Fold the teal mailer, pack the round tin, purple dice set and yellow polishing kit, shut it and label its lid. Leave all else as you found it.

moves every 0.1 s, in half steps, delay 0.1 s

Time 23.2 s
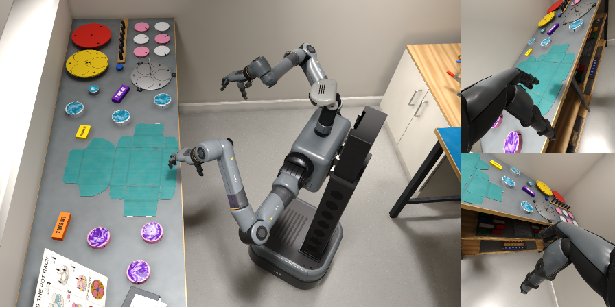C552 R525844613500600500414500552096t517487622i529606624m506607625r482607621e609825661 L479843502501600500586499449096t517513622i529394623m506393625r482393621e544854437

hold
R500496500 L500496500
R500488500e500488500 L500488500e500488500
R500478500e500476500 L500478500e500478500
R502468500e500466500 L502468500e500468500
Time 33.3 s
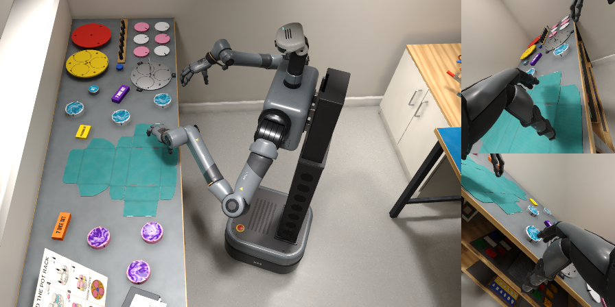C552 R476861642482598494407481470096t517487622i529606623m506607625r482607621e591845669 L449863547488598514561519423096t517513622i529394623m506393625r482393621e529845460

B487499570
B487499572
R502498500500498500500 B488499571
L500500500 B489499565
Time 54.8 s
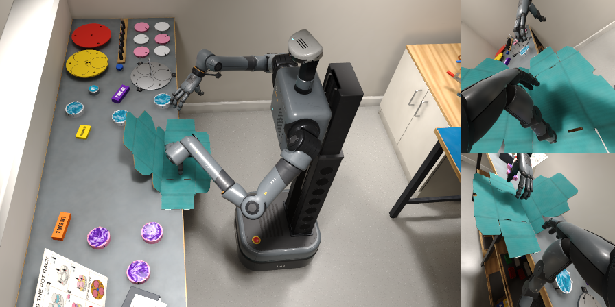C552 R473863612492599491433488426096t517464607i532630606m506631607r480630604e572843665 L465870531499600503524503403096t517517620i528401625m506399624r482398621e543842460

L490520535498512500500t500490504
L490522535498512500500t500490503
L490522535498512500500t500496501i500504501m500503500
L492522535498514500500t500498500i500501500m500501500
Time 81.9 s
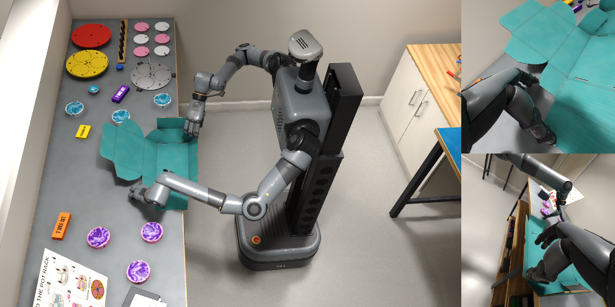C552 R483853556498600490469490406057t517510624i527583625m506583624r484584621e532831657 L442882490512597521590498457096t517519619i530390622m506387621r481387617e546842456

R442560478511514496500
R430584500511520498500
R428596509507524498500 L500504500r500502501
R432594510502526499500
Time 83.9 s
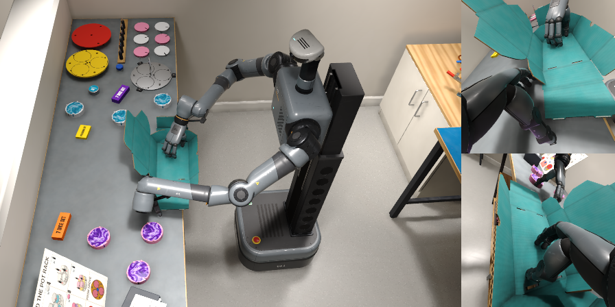C552 R463881553499600500449500414057t517509624i527582625m506583625r484584621e528839645 L446880483522597508540498409096t517519619i530384616m506387621r481387618e528827463

R501534506500502498500t501505501 L551486527487502511500i499505503
Rt501505500 L545480546480502516500i500503502
Rt501503500i500499500 L535478558477502517500i500500501
Rt501508500i499493500m500498500 L528474564478504515500
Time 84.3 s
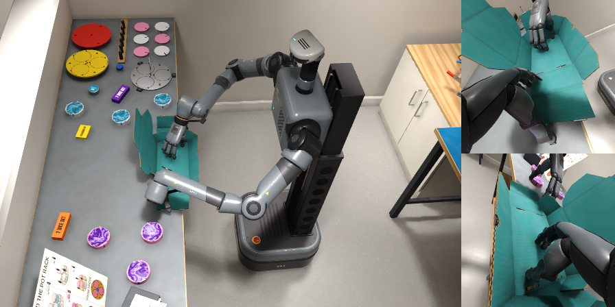C552 R462881553499600501448500414060t516508624i527586625m506583625r484584621e527839645 L456876488514599498537493408096t517519619i530390620m506387621r481387618e542834453

Rt501514499i499489499m500496499 L523478565484504508500i500498500e508500492
R500534508t501517498i499488499 L518488562489502504500
Rt501516499i499490500 L504496536
Rt501513499i500494500m500500501 L487502503502500500500
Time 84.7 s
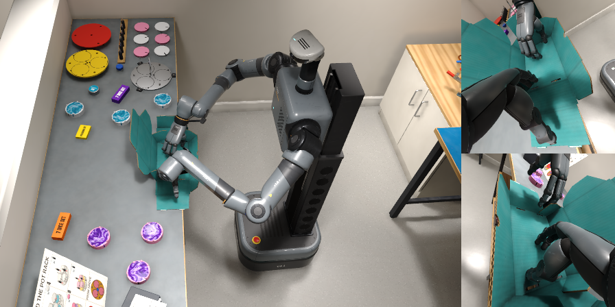C552 R463881553499600500448500414056t516509624i527583624m506580624r484584621e527839645 L463871501506599485537483409096t517519619i530388620m506387621r481387618e545836451

R499534504t501510500i500496500m500502501 L460508460506500501500
R499534504t501507500i500497500 L439510430506500501500
Rt501505500i500498500m500503500 L422508422506500501500
Rt501504500i500499500 L416508430508500502500
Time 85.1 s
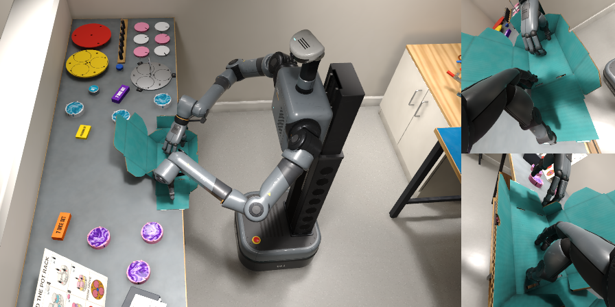C552 R463881553499600500448500415054t516510624i527582625m506579624r484584621e528840645 L456872495505599487537486408096t517519619i530388620m506387621r481387618e543834452

Rt501504500 L442506459
Rt501503500i500501500 L477504486
hold
Rt500503500
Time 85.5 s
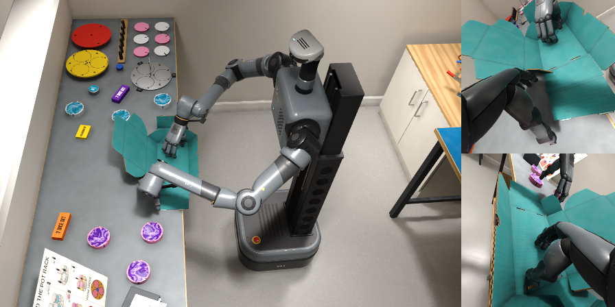C552 R463881553500600500448500414056t516509623i527581624m506581624r484584621e528839645 L445872485504599490537490408096t517519619i530388620m506387621r481387618e536829455

hold
Rt500502500m500502500
L492506500
L490506500
Rm500501501 L489506502
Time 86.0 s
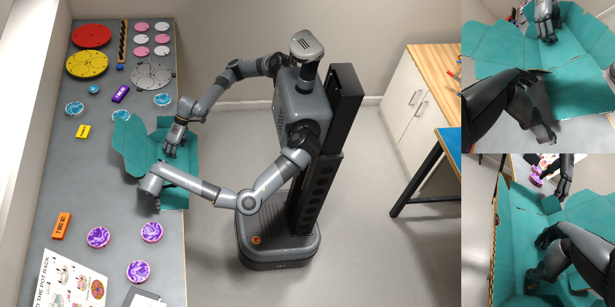C552 R463881553499600500448500414057t516509623i527581624m506582624r484584621e528840645 L445872485504599490537489408096t517519619i530388620m506387621r481387618e536830455

L492506500
hold
hold
L531496473501506504500
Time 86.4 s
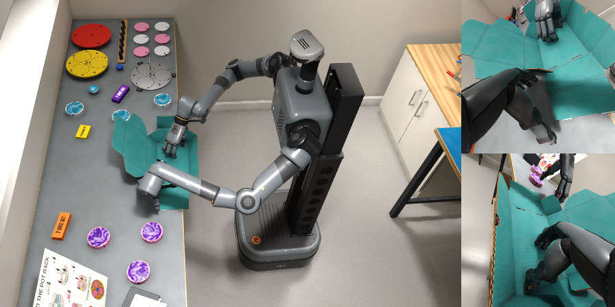C552 R463881553499600500448500414057t516509623i527581624m506582624r484584621e528840645 L444873485504599490537489408096t517519619i530388620m506387621r481387618e535829456

L570488449500510510500
L588488441499510514500
L592496452501512515500
L593514473501514515500
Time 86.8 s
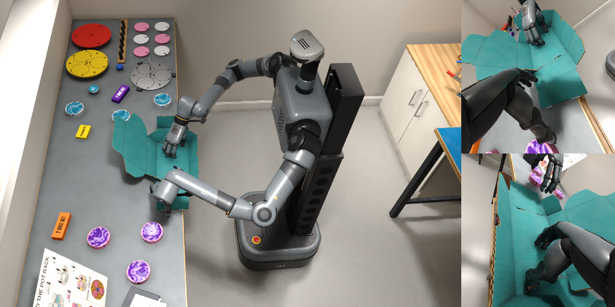C552 R463881553499600500448500414057t516508623i527581624m506582624r484584621e528840645 L459870476494599490532492405096t517519619i530388620m506387621r481387618e549832445

L598530493499516514500
L600538501499516514500
L602540504500514516500
L599540505500514516500
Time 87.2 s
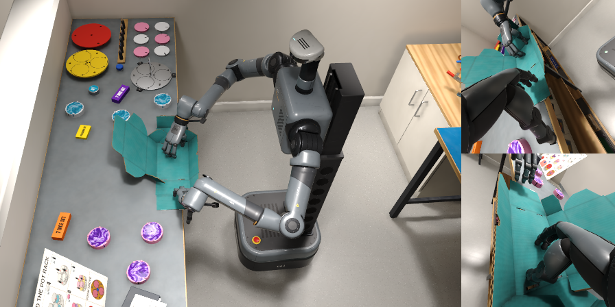C552 R463881553499600500448500414057t516508623i527581624m506582624r484584621e528840645 L481875474480598491522496402096t517519619i530388620m506387621r481387618e574836437

L595540506499516514500
L581540515499514512500
L560540531500510510500
L519536558501506506500
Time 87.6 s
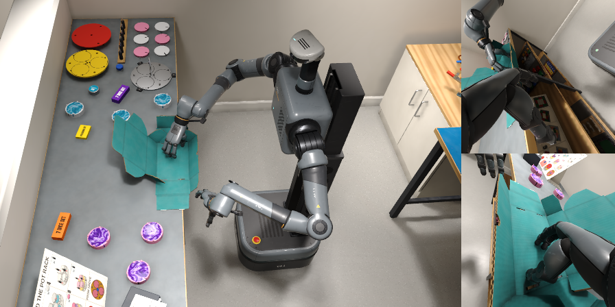C552 R463881553499600500448500414057t516508623i527581624m506582624r484584621e528840645 L502884478467594494512498401096t517519619i530388620m506387621r481387618e602836437

L480528575
L451508548
L440490510
L436482493500498498500
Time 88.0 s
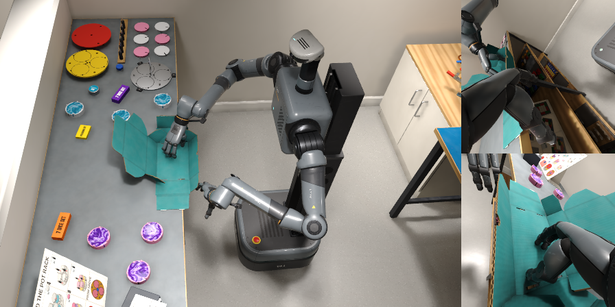C552 R463881553499600500448500414057t516509623i527581624m506582624r484584621e528840645 L496886488466594494511498401096t517519619i530388620m506387621r481387618e597840438

L433482496501496494500
L438480512499488485500
L443474525499482479500r500500499
L451468532498476475500
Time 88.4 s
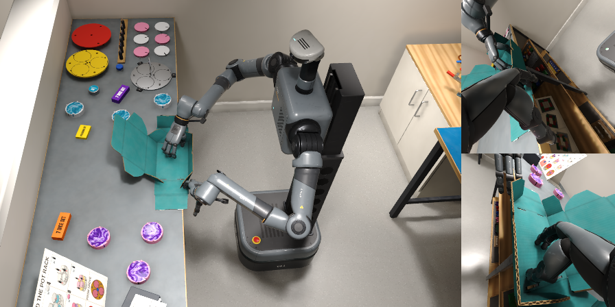C552 R462881553499600500448500415057t517509623i527581624m506582624r484584621e528840645 L484882489473596492516496401096t517519619i530388620m506387621r481387618e582841439

L457466533497474470500
L459468533497474468500
L461470536497474470500
L473478543497480479500
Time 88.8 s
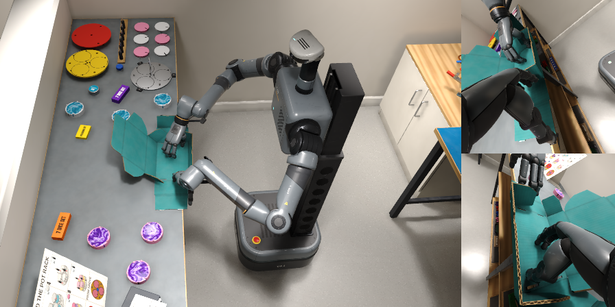C552 R462881553499600500448500415057t517509623i527581624m506582624r484584621e528840645 L476874497500599486534487407096t517519619i530388620m506387621r481387617e560839444

L485484544497488487500
L495494519
L502504490i500498499
L528510468504500501500i500498499r500500501
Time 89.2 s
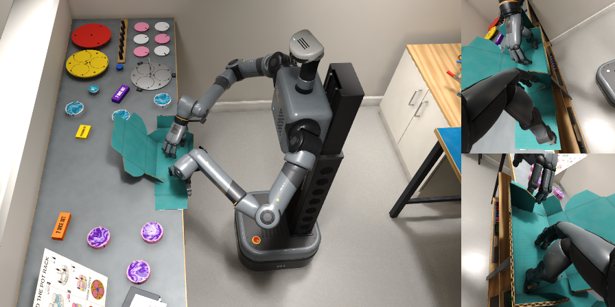C552 R462881553499600500448499415057t517509623i527582624m506582624r484584621e528840645 L475871502506599485539484409096t517519619i530389620m506387621r481387617e554839447

L555510460506500501500i500498499
L578508459508502502500e594506467
L584508467506502501500
L554506482i500501500
